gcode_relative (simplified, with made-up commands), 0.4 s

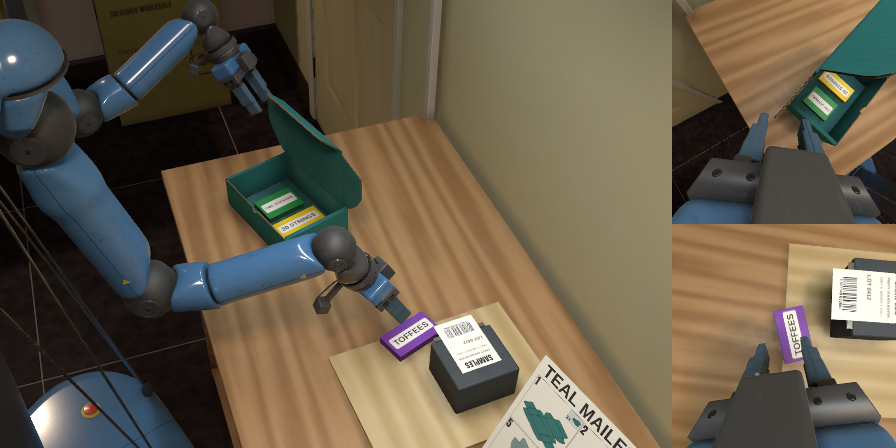R 549 -456 92, 48 -13 -87, -3 -99 13, 46. L 632 117 189, 29 -46 -84, -85 -53 0, 44. Base. Camera -157 -1283 1331, 42 59 -69, 81 -59 -2

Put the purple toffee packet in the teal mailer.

T1 G91 G1 X-2.2 Y-23.8 Z-19.0 A6.4 B3.5 C3.1 S80.3
